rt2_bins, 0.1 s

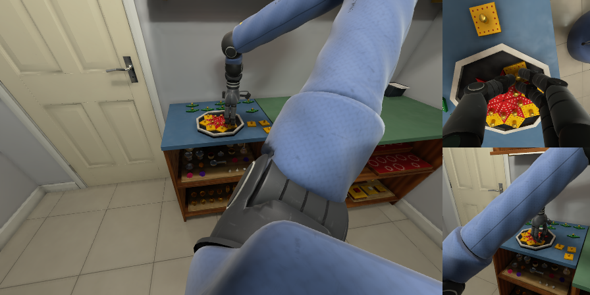R 380 -791 829, 1 0 -100, -22 98 0, 1, tips 0 -13 176, 15 13 178, -15 9 177. Base. Head -64 39. Camera 89 -85 1270, 34 -69 -63, -90 -44 0

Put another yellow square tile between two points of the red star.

0 128 128 127 128 128 128 255 128 128 128 128 128 128 128 128 128 128 128 128 128 128
